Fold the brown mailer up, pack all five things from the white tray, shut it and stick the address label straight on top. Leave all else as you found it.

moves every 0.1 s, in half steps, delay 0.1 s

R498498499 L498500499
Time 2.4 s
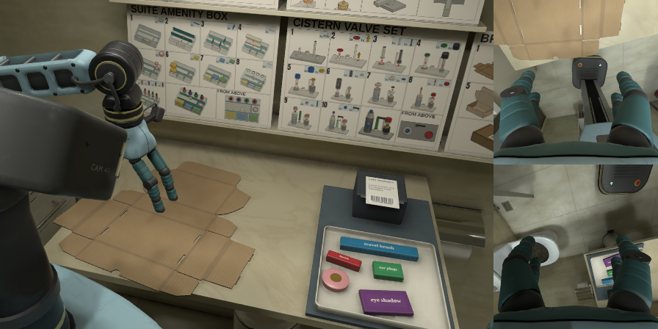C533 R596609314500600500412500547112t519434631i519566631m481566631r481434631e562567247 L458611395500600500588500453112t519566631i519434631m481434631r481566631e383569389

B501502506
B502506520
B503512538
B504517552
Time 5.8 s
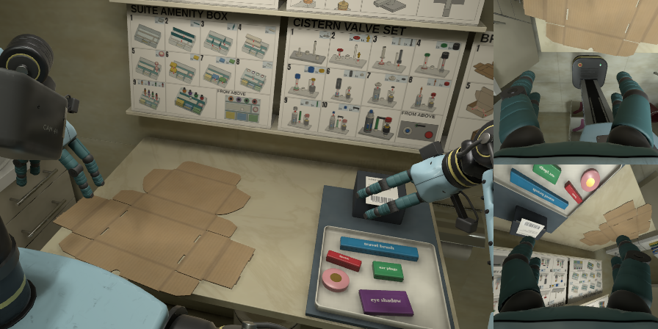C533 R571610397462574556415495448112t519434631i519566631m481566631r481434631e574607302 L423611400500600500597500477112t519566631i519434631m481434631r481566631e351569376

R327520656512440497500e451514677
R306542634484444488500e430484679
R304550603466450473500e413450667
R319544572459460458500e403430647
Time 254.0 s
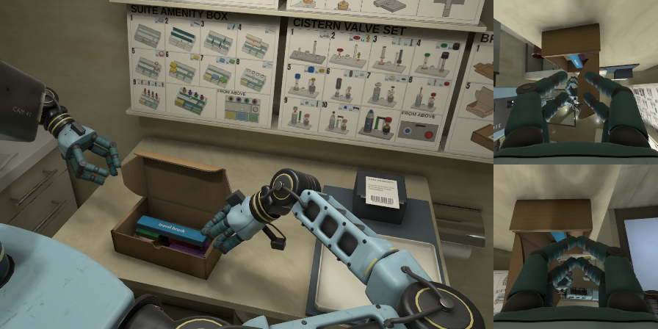C533 R493645404434571524466499406000t519494630i519508630m481508630r481494630e562607320 L427636446570556456555497584030t518524632i519478631m481478631r481522631e351596403

R589460555506462512500t500479501i500519502m500519501r500479502 L549492518505520504500t500501500
R580470580507446517500t500479501i500520502m500520501r500478501 L534496507t500499500
R550476591509444519500t500487500r500485500 L513498502502504501500i500501500m500501500r500499500
R508482587508454516500i500506500m500506500r500494500
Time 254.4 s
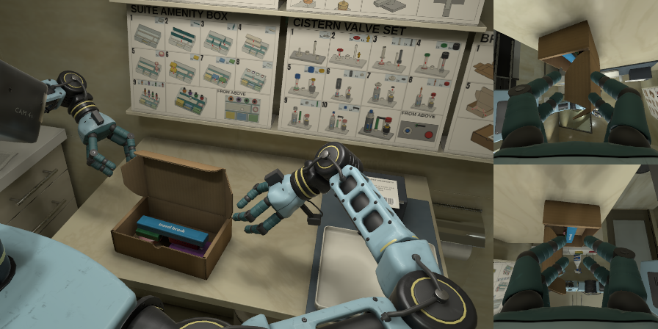C533 R510637411426566512484501401030t519476631i519523632m481523631r481478631e559607329 L434635451560560447568496573040t518528631i519472631m481472631r481529631e369596410

R480488565506470509500t500499500
R479494536t500501500
Ri500499500m500499500r500501500 L499498494t500499500m500501500r500499500
hold
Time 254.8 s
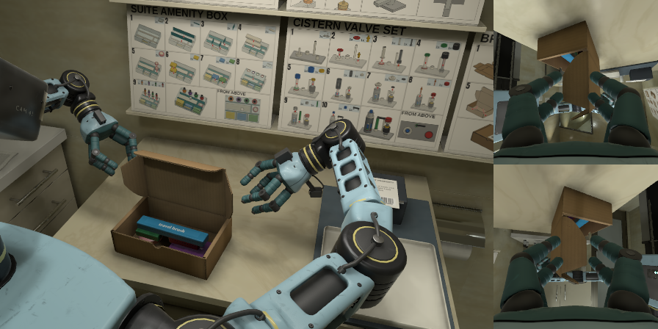C533 R510635424420560497506504400041t519471631i519528632m481529631r481471631e547607348 L434635452560560447568496573039t518528631i519473631m481472631r481528631e370595410

Rt500501500
Rr500501500
R489500502t500501500i500499500m500499500 L509500494
R473498507t500501500r500501500 L524500488
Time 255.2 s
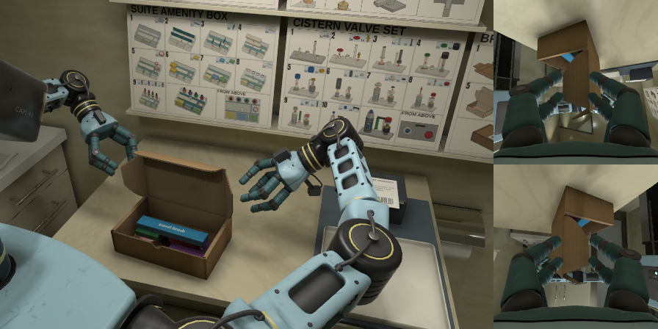C533 R510635424420560497506504400039t519472631i519528632m481528631r481472631e546607349 L434635451560560447568496573038t518527631i519473631m481473631r481527631e370596410

R460498511 L540500482
R452500512 L545500479501500498500
R453502508503500500500 L542502476504498498500
R454504501508500499500 L534502473508498496500
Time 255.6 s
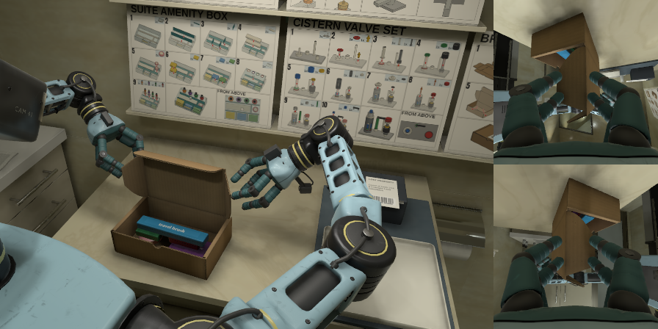C533 R504635426420560497506504400038t519473631i519527632m481527631r481473631e544607351 L440635449560560447569496573038t518527631i519473631m481473631r481527631e371595410

R463506490516500495500 L522506469516500495500
R474512478527500490500 L507512466527500490500
R484518471537502487500 L496518465537500487500e429488475
R488522469541502488500m500499499e548508434 L489522467541498485500
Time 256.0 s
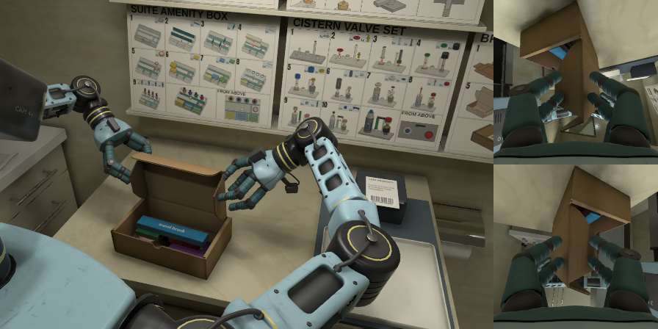C533 R498636426422563502507512401037t519473631i519527632m481527631r481473631e547608348 L444636445562563452568488572038t518527631i519473631m481473631r481527631e365594409

R491524469542502486500t500498500i500502499m500501499r500498500 L490524470541498485500t500502500i500498500m500498500r500502500
R491526471542502486500 L490528473539496484500
R493530475541504488500t500497500i500503500m500504500r500497500 L490530476540496482500t500503500i500497500m500496499r500502499
R492532477541504488500 L492530477540496482500
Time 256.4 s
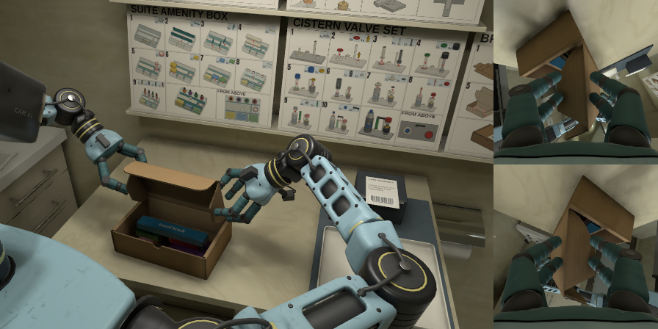C533 R496641422428567520508536407040t519472631i519528631m481528631r481470631e555609337 L443641441568566469565464567040t518528631i519472631m481471631r481530631e352594403

R492532480543504489500 L494530478540496482500
R494532481543504489500i500501500m500502500r500501499 L494532481540496482500r500498500
R496532485543504489500t500498500i500502500m500503500r500501499 L496532485540496482500t500502500i500498500m500498500r500499500
R497534488541504488500 L495534489540496482500m500498501
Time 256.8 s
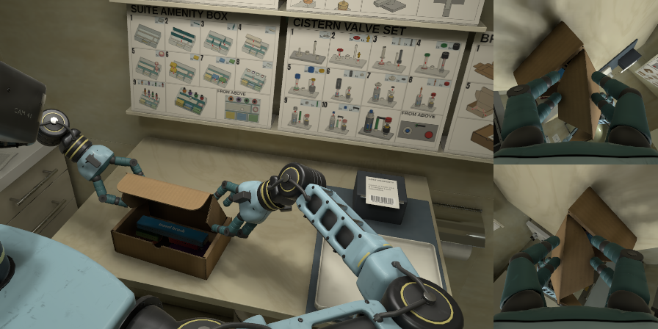C533 R495646419434564538509558419043t519470631i519530631m481531631r481467631e559612326 L442646438576564487558442557044t518530631i519470631m481469630r481533631e342597397

R496528492533502492500t500499500m500502501 L497528493532498486500t500501500r500498500
R496518495521502495500m500501501r500502500 L498518496520498492500
R500508497m500501501r500503500 L500508497m500499501r500496500
Rr500504500 Lr500495500
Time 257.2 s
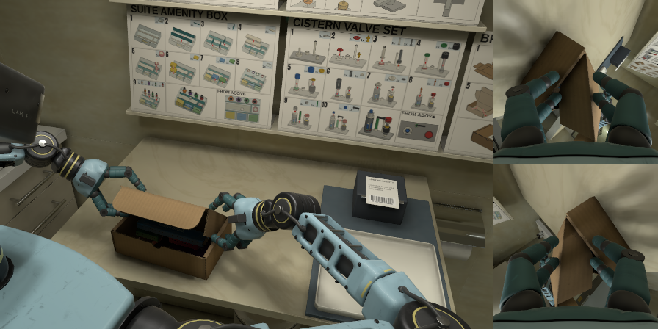C533 R495650417438558552511573432046t519469631i519531631m481530630r481466631e561614319 L441650436581558501552427545047t518531631i519469631m481470630r481535631e336601392

Rm500505501r500505500 Lm500495501r500494500
Rm500506502r500506500
Rt500501500i500499500m500502501r500502500 L499502502m500493501r500493500
R500502503497496498500t500507499i500488498m500490499r500512499 L484490505m500493502r500493500
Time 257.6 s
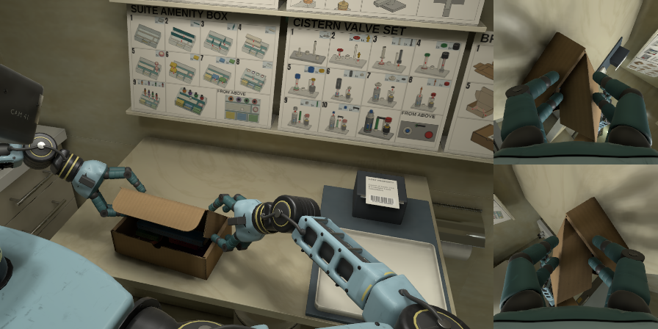C533 R495650417438558553511573433046t519469631i519531631m481528630r481466631e561614319 L441650436581558502551427545047t518531631i519469631m481472630r481534631e336601392

R501498506492494494500t500517495i500474492m500476492r500526493 L466472510499498502500t500506500i500494500m500486501r500499500
R501492506491492491500t500524491i500464484m500465484r500540485 L461450499492490514500t500507500i500493500m500484501r500502500
R500490503490490490500t500517494i500474488m500469486r500535487 L467430484485480531500m500490499r500505499
R501490498491490489500t500503499i500494497m500490495r500518493 L479418468480472545500m500499499r500506499
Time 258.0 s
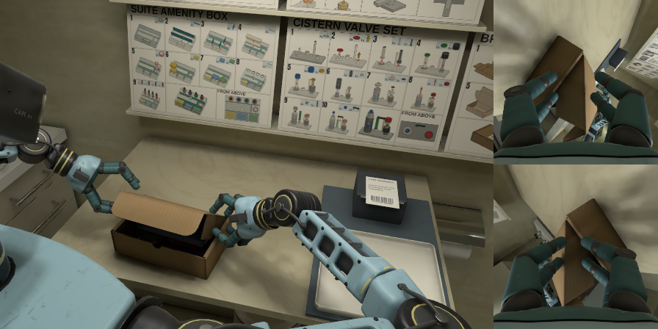C533 R495650418438561549514571431008t519485626i519509625m481511626r481478629e561614321 L437647438580560502552429547055t518536631i519465631m481461632r481532632e334600390

R504492498491488489500t500486505i500518508m500514506r500494502 L488414462476466554500m500503499e521436512
R506494499493486485500t500479506i500530510m500530510r500478506 L497420460473462557500m500504500r500503500
R506496499494484481500t500481505i500528508m500529508r500476506 L507428463474460560500
R504498498495484479500t500489502r500478504 L529444460474460560500
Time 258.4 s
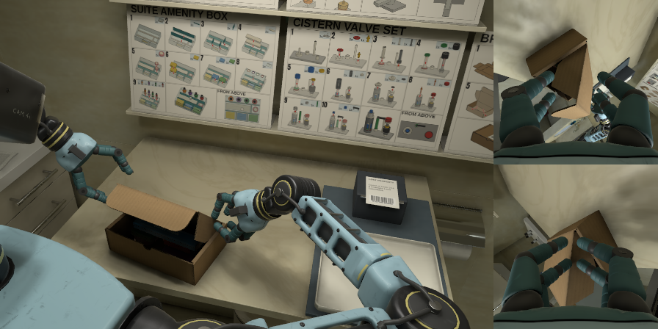C533 R496649418439567542524566429021t519478629i519515628m481514628r481482628e560612325 L434634432559580505559452565060t518538631i519462631m481460631r481538631e335591390

R504496498496484478500r500485502 L553460457474460560500
R504496498498482479500m500503500r500492500 L577476455474460560500
R506496499499484482500r500502500 L591490457475462558500e678420545
R504498498498488486500r500506499 L595500458474464556500e684440530
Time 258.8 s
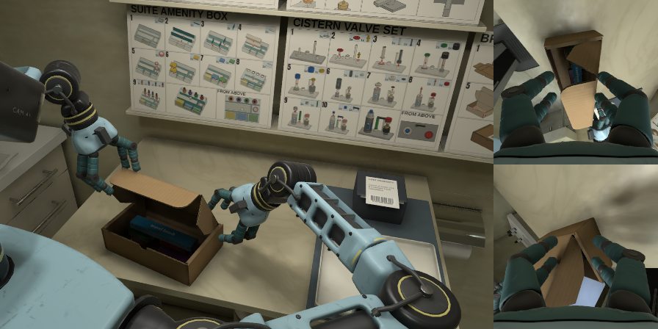C533 R496649418444576534540560431049t519467631i519532631m481533631r481461632e558610329 L441626425527596501552485584061t518539631i519462631m481461631r481539631e354575399

L590508461478468548500
R501498496500498497500r500505500 L576524464486478532500
Rr500504500 L558536471494490515500
R497500498 L536532481
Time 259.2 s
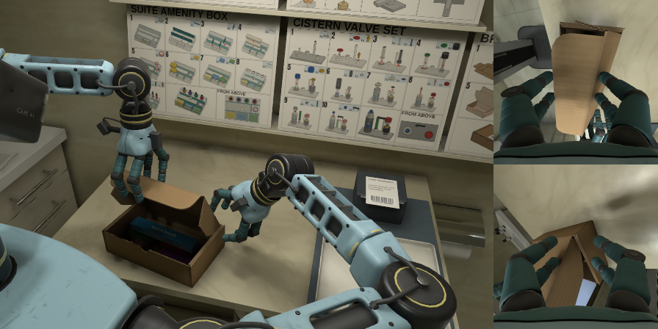C533 R497649418447579530547557432050t519467631i519533631m481533631r481465631e558609331 L456627419497599490535510593063t519540631i519461631m481459631r481539631e383567403

Rr500503500 Lt500496500i500507500m500506500r500495500
Lt500491500i500518499m500516499r500486499
Lt500484499i500528496m500526497r500476497
Lt500481497i500533493m500532494r500471494
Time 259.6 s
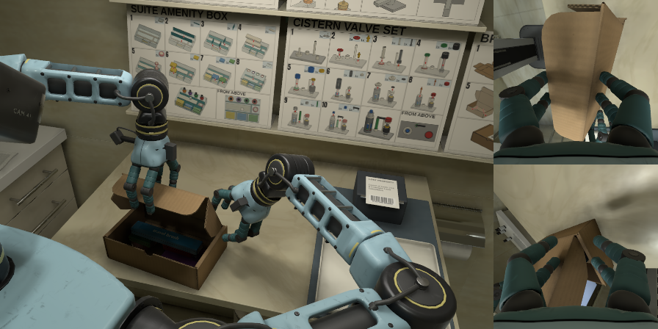C533 R497648418447579531546557432050t519467631i519533631m481533631r481466631e558609331 L460631416495599490534511593066t519540631i519458631m481457631r481539631e389568403

Rr500503500 Lt500482498i500529495m500528496r500472495
Lt500483498i500526495m500524496r500474495
Lt500487500i500520497m500518498r500480498
Lt500490500i500514498m500512499r500484499
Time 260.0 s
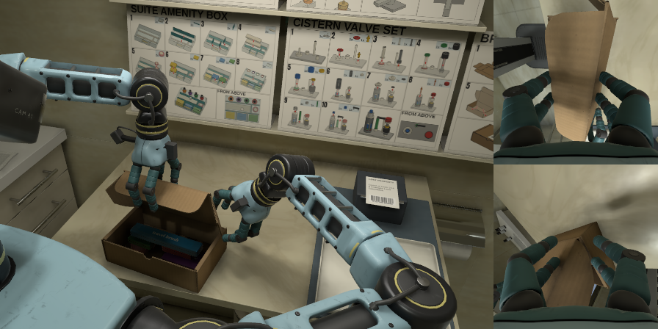C533 R497649418447579531546557432050t519467631i519533631m481533631r481466631e558609331 L461630417497600492534509594059t519539630i519463631m481462631r481538630e389568403

Lt500493500i500511499m500508499r500489499
R500498500 L497508500t500497500i500505500m500504500r500495500
R502496504 L498506503t500501500i500501500m500501500r500501500
R504496508 L498504506t500503500i500499500m500499500r500503500
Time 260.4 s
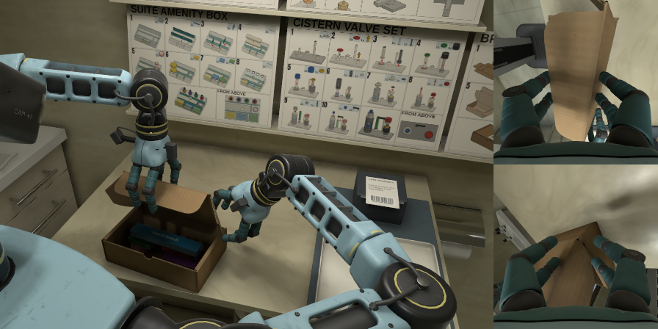C533 R497649418447579530546557432050t519467631i519533631m481533631r481467631e558609331 L461631416496600491534509594062t519539630i519461631m481460631r481538630e389568403

R506496509 L500504507494500501500t500504500i500497500m500497500r500505500
R506494509r500499500 L501502508t500511500i500488500m500489500r500512500
R508494506 L500498507t500511500i500487499m500488499
R514490501 L498490506t500506500i500491499r500507500
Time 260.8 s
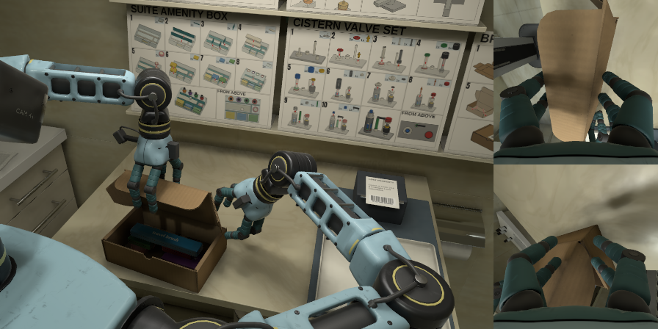C533 R499648420447579530546557432050t519467631i519533631m481533631r481468631e557609332 L461631418496599489534512593078t519548630i519454632m481453632r481547631e390569404

R526486492 L495480506i500498500m500497500
R536482484r500499500 L488458506m500501500
R541478478t500504500i500496500m500497500r500504500 L480434508t500495500i500504500m500505500r500495500
R534480477494504505500t500505500i500495500m500495500r500505500 L470422510501500498500t500486501i500512500m500512500r500487501
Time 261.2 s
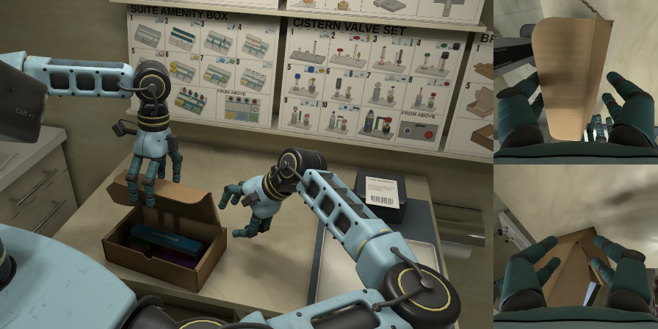C533 R504646418447579531546557432049t519467631i519533631m481533631r481467631e558608330 L461627419496599489534512593086t519551630i519449631m481448631r481551631e390568403

R522480479485510511500t500505500i500495500r500505500 L461422513501502496500t500486501m500513500r500487501
R511484485477514518500t500502500m500498500 L439444520497508483500t500487500i500512500m500512500r500487500
R503486490469518522500t500509498i500486497m500487497r500513497 L413470528492516470500t500488500i500512500m500512500r500488500
R496486492467520525500t500503499i500495499m500496499r500504499 L393492536492522457500t500490500i500512500m500512500r500488500
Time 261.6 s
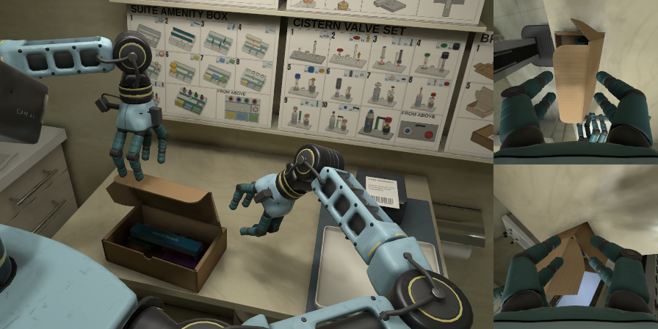C533 R508643415443578527538554425039t519472631i519527631m481528631r481473631e560608327 L453615422502599488537510592057t519535631i519462631m481461631r481537631e383565402

R493486493466520527500t500499500i500501500m500500501r500499500 L383504539491526454500t500495500i500510500m500510500r500495500e355556489
R493486490466520527500t500497501 L387512539491526451500t500497500i500505500m500505500r500495500e368564481
R494486488467520525500m500503501 L397522539491526451500t500498500e389568476
R494486488467522525500 L421546541490526449500t500493499i500507498m500507499r500490498
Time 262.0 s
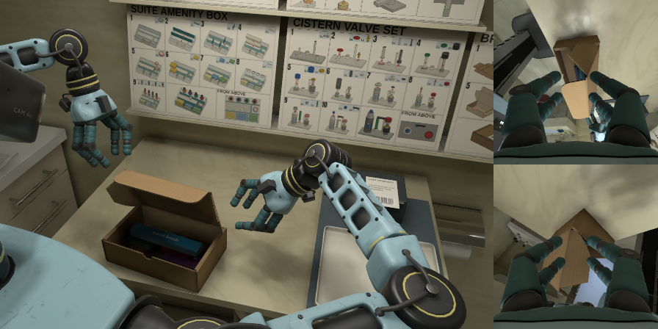C533 R507640414434572519520541411035t519474631i519525631m481526631r481475631e559608328 L434615429527594481552502585039t519527631i519472631m481471631r481528631e358574400

R494486488467520525500 L444570546490528446500t500499500i500502500m500502500r500499500
R496490492474514518500 L465592549491530444500t500501500r500501500
R498494496486508512500 L479602549491530444500t500503500
L495592541492526450500i500499500
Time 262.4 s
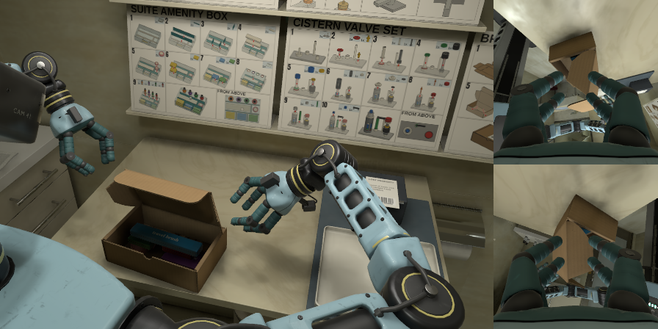C533 R506638412426566514505526404036t519474631i519526631m481527631r481474631e559609329 L426627437552579468565488575035t519525631i519474631m481474631r481525631e345587398

L510572527494520461500
L526542512498512476500
R501500496 L538518498
L534504495
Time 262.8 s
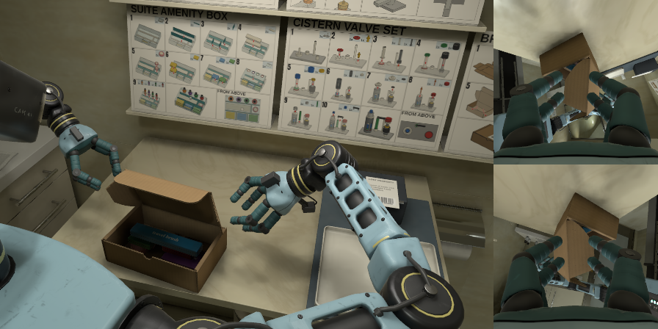C533 R505638412425565514504525403036t519474631i519526631m481527631r481474631e559609329 L428639442564565458569476568037t519526631i519474631m481474631r481526631e348597401

L519498494
hold
hold
hold
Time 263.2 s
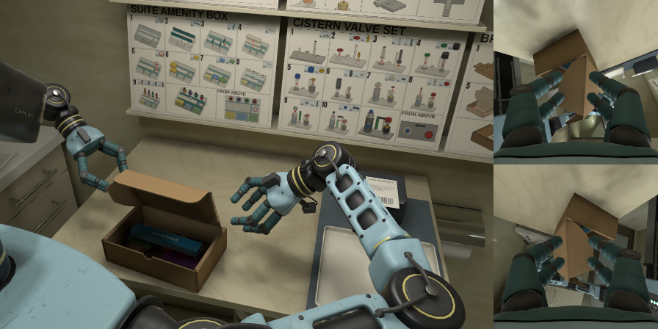C533 R506638412425565514504526403036t519474631i519526631m481527631r481474631e559609329 L431639441564565459569475568037t519526631i519474631m481474631r481526631e350597403

R481500499504500498500 L514498488504500498500
R463502500507500497500e498494506 L529498477507500497500
R450504501508500496500 L538498468507500497500
R450504501508500496500t500499500i500502500m500501500r500498500 L538498468507500497500t500501500i500499500m500498500r500502500
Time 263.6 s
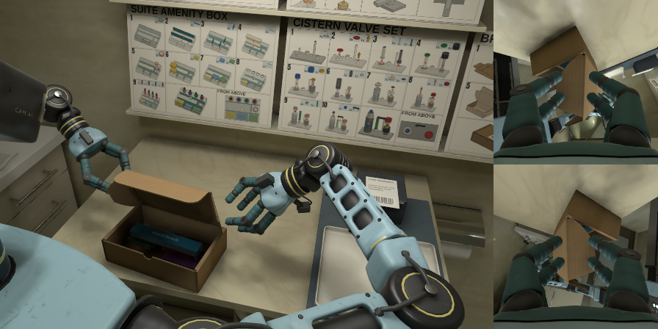C533 R502638412426565516504528404036t519474631i519526631m481527631r481474631e559609329 L434639439564565460569473567037t519526631i519474631m481474631r481526631e350597402

R456506500508502496500 L537500470507500497500
R461508499511502495500t500498500i500503500m500503500r500497500 L534502473508500496500r500501500
R470516490522504494500t500498500 L520512472517498490500i500499500
R480524480531504491500t500497500i500503500m500503500r500498500 L506522472528496486500t500502500i500498500m500499500r500501500e458504472
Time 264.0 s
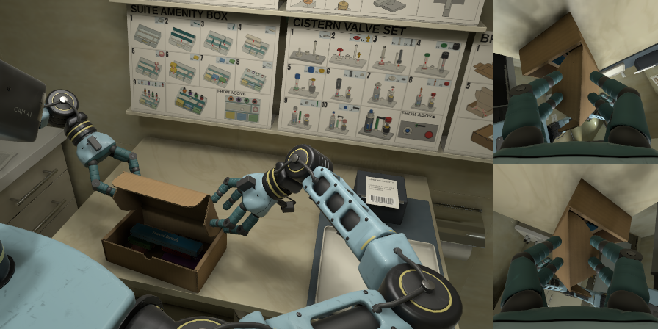C533 R494640413428567520505533406040t519472631i519528631m481528631r481472631e559608330 L440639435565566463569469566038t519527631i519473631m481471631r481528631e349597402

R488530476538504488500i500502500m500503500 L493528473536494481500
R490530476542504486500t500498500i500502500m500503500r500498500 L492530474539494481500t500503500i500497500m500499500r500503500
R494532481544504487500m500503500 L492532480539494481500i500498500m500499500
R496532485544504487500t500499500r500498500 L495534484540496482500t500502500i500497500m500498500r500503500
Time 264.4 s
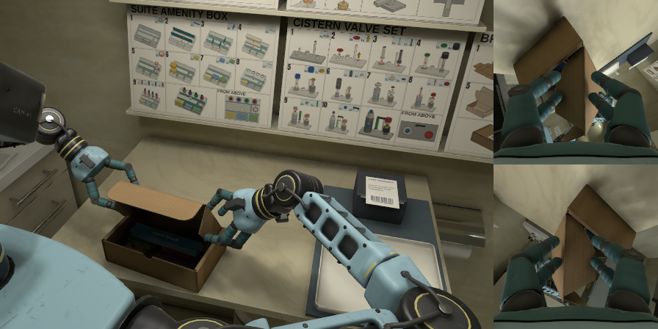C533 R492645410434565537506553416044t519470631i519530631m481532631r481469631e561610322 L440644431573565479562449559043t519530631i519471631m481470631r481529631e341598396

R497534488541504488500i500501500m500501500 L497534488541496481500i500498500m500498500
R497530490535504489500 L497530490539496481500m500498500
R497520493525502493500 L497522493527498487500
R498510499m500499500r500502501 L498512496513498492500
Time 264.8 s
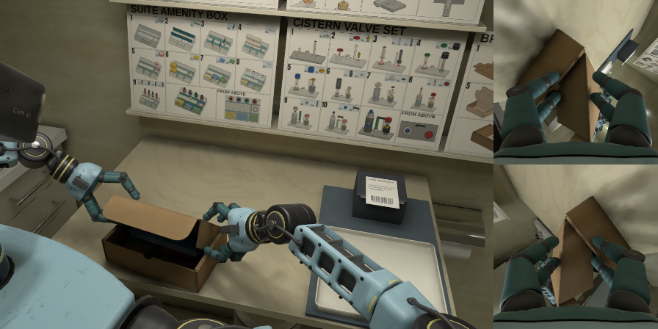C533 R492650408439559553508571430046t519469631i519531631m481531631r481466631e563611313 L440650429581559496554430546046t519531631i519469631m481468631r481532631e334602390

R503506510r500503501 L501506506
R506506522m500503501r500505500 L507504515
R510504530m500504501 L511504525m500497501r500497500
R513504537501498498500m500505501 L514504532502498501500r500497500
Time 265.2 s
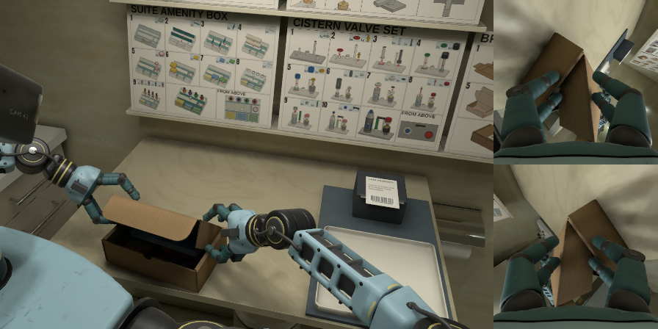C533 R492650410439558555509573433046t519469631i519531631m481528630r481467632e563612313 L440650430582557498552427544046t519531631i519469631m481470630r481533631e333603389

R516504536m500506502r500504500 L515504533m500496501r500497500
R514504535501498498500m500507502 L514502532502496501500m500494501
R510504524m500508502r500501500 L511502523r500497499
R505504514m500509502r500498500 Lm500493501
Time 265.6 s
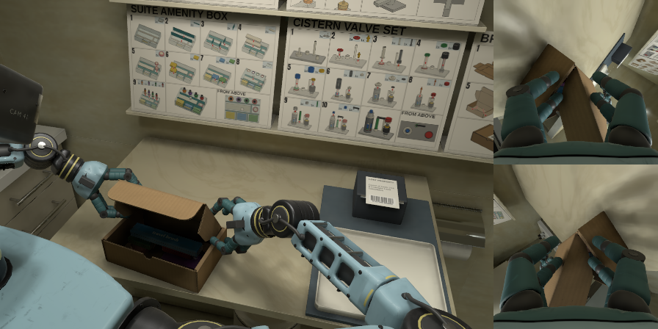C533 R495650416439558554510574433046t519469631i519531631m481528631r481471631e562613317 L442650436581558499552427545046t519531631i519469631m481471630r481531631e336603392

Rm500510502 Lm500493502r500499500
Lm500493502
Rm500511501 Lm500492502
R502506504500500500500 Lr500501500
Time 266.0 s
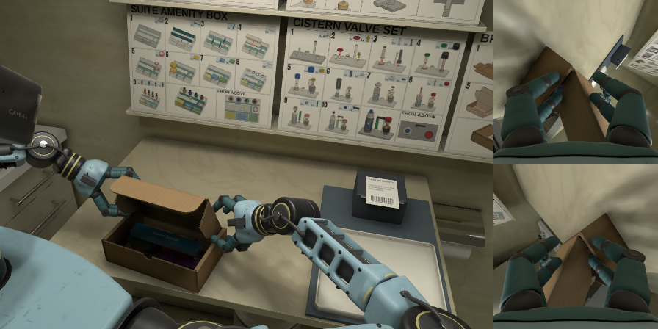C533 R495650416439558554510573433046t519469631i519531631m481528631r481469631e562613318 L442650436581558499552427545046t519531631i519469631m481471631r481531631e337603393

Rm500511501
Rm500512501 Lm500491501
L500504503501500498500
Rm500513501
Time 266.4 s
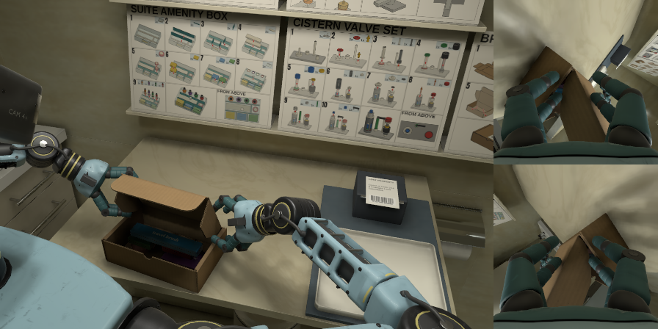C533 R495650416438558554510573433046t519469631i519531631m481529631r481469631e562614318 L442650436581558499552427545046t519531631i519469631m481470631r481532631e337603393

Lm500490501
Rm500514501 Lr500499500
Lm500490501
Rm500515500 Lm500490501
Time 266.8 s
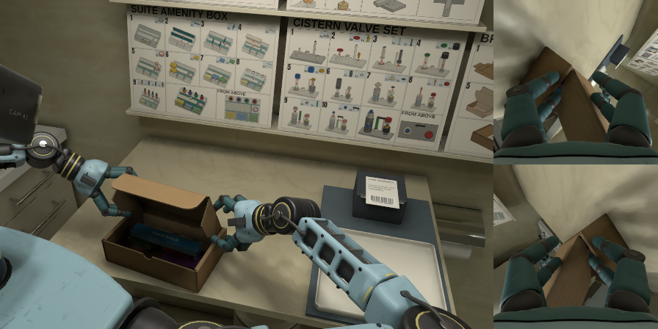C533 R495650416438558554510573433046t519469631i519531631m481529631r481469631e562614318 L442650436582557499551427545046t519531631i519469631m481470631r481532631e337603393

hold
Rm500515500 Lm500489500r500498500
Rm500516501
Rt500495500i500505500m500520500r500495500 Lt500505500i500495500m500484500r500503500
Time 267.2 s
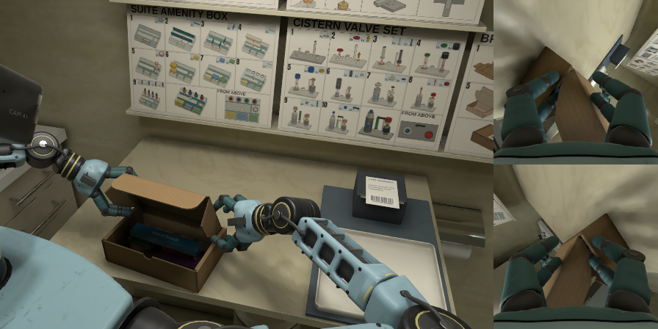C533 R495650417438557554509573433046t519469631i519531631m481530631r481469631e562614318 L442650436582557499551427545046t519531631i519469631m481470631r481532631e337603393

R504502501t500494500i500506500m500523499r500494500 L500502503t500506500i500494500m500481500r500506500
R507500500m500525499 L498498503m500480499r500506500
R508498499m500525499 L495496504m500479499
R511496495m500525499 L490494503m500480499r500501500
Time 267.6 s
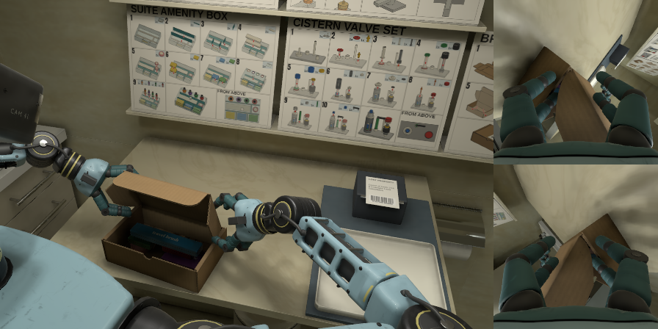C533 R495649417438557554509573433056t519463631i519536631m481533630r481464631e562613318 L442650437582557500551427545057t519536631i519464631m481467631r481537631e337603393

R520496490m500525498 L478494506m500480499
R535496483m500524498 L466496510
R544496477 L452496515
R548492475t500505500i500495500m500499500r500505500 L447494516499500502500t500495500i500505500m500497500r500495500
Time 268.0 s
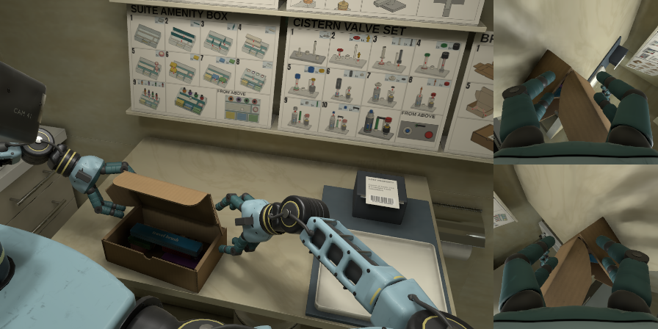C533 R499649415439558554510573433057t519463631i519537631m481554630r481463631e562613316 L438649439582557500551427545058t519537631i519463631m481452631r481537631e335603391

R538488478490500503500t500510500m500486502r500510500 L455488511491502506500i500510500m500511501r500489500
R527482483478498506500t500505500i500495500m500484502r500505500 L469482505480504510500t500495500i500505500m500514501r500495500
R513478489466496510500t500505500i500495500m500486501r500505500 L484478501469506515500t500495500i500505500m500513500r500495500
R505474494459496512500t500503500i500495500m500488500r500504500e498496526 L493474500461506519500t500495500i500504500m500512500r500496500e533478534
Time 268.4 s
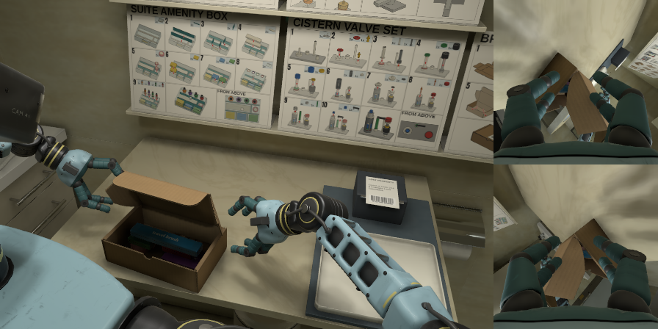C533 R506647412437560549508568427046t519470631i519532631m481543631r481470631e563611311 L431647440580560495555432549046t519532631i519470631m481460631r481530631e333602389

R497472493456496513500i500495500m500488500e493486547 L497472498459506519500t500496500m500512500
R496470492455496514500m500488500e492484549 L499470494458506521500t500493499i500511498m500510499r500489498
R493470493456496513500t500505499i500492499m500494499r500509498 L500470493459506519500t500499500i500501500m500503500r500499500
R493472493459496512500t500501500i500499500m500497500r500500499 L500472493461506519500m500502500
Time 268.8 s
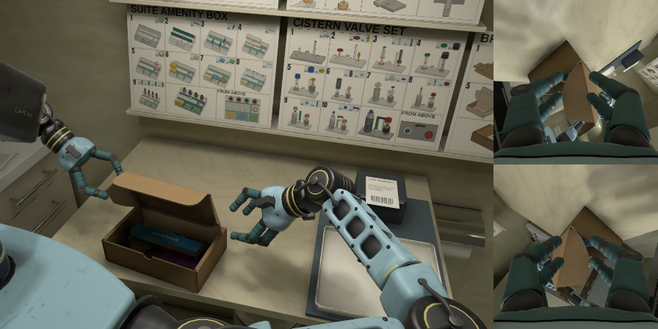C533 R505642410431565531506548412038t519473631i519527631m481530631r481473631e562609318 L430642440572565476563453562032t519525630i519476630m481472631r481523631e339599395

R496480495471498509500t500499500m500498500r500499500 L501480496473504513500
R498490496485498504500
L500496497496502502500
Rm500499500r500499500
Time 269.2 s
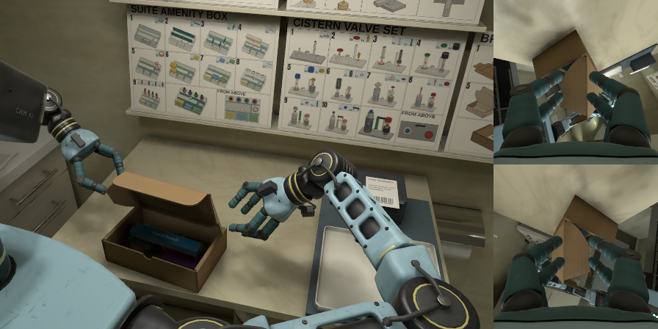C533 R505639410428566519505533406036t519474631i519526631m481528631r481474631e561608324 L430639439567566465567467566037t519527631i519474631m481473631r481526631e345597399

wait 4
R500498497 L500500497
hold
hold
R484500505 L516500492
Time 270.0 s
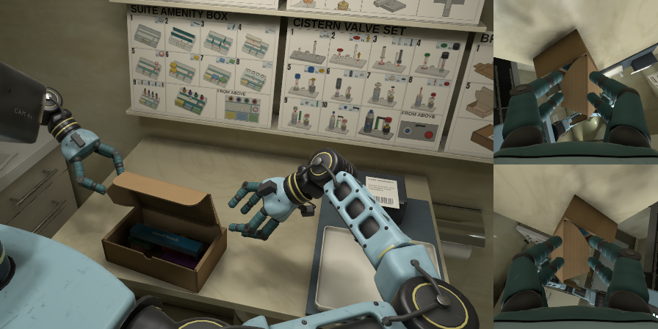C533 R505639410428566519505533406037t519473631i519526631m481527631r481473631e561608324 L430639439566566464568467566037t519527631i519474631m481473631r481526631e345597399

R467500511 L531502485
R455500514 L542502479
R455502511t500499500i500502500m500501500r500498500 L544502477t500502500i500498500m500499500r500502500
R457502508503502500500 L539502477501500498500
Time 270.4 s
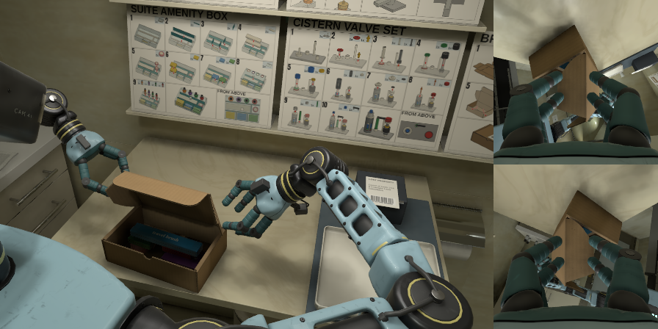C533 R501639411428566519505533406037t519473631i519526631m481527631r481473631e560608327 L434640437566566464568467566037t519527631i519474631m481473631r481526631e346597400

R460506503507502497500t500499500m500501500r500499500 L533504475505498496500t500501500m500499500
R469514492518504496500 L517512473516496492500
R480522483529504491500t500497500i500503500m500503500r500498500 L503522472527496487500t500501500i500499500m500499500r500501500
R488528476537504490500 L494528474536496484500i500499500m500499500r500501500
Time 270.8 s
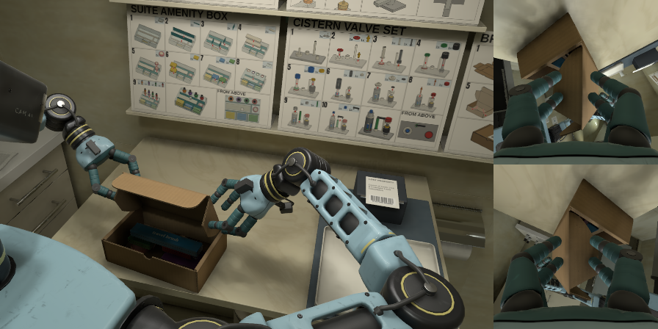C533 R494641413429567522505537407039t519472631i519528631m481529631r481472631e559609328 L440641434568566467567464565040t519528631i519472631m481471631r481528631e346597400

R491530479541504488500t500497500i500503500m500504500r500497500 L492530477539494481500t500503500i500497500m500497500r500503500
R493532483541504488500 L493530483539494481500m500496500
R495532486541504488500 L495532486539496481500r500503500
R497532488538504488500r500499500 L495530489537496483500
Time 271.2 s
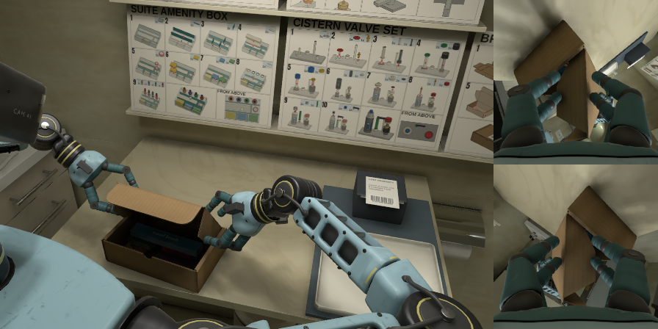C533 R492646410434564540506557418045t519469631i519531631m481532631r481469631e562610319 L440646430575564483560444557044t519531631i519470631m481469631r481531631e338600393

R497528490535504489500 L497528490535496483500
R497518493525502493500 L497518493523498489500
hold
Rm500502501r500503500 L501506498m500498501r500498499
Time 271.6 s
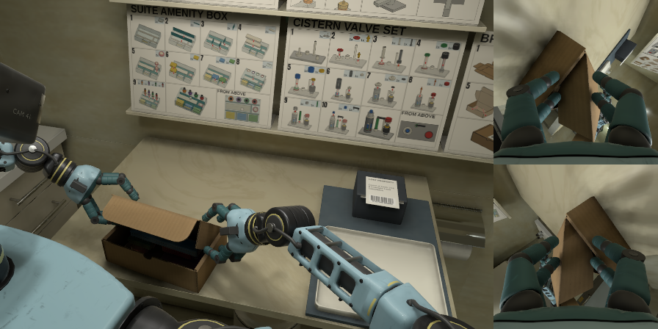C533 R492650408439558554509572431046t519469631i519531631m481530630r481466631e563612313 L439650429581558498553428545046t519531631i519469631m481469630r481534631e332603388

Lr500497499
Rm500505501r500505500 Lr500496499
Lm500495501r500495499
Rm500506502r500506500 Lm500494502
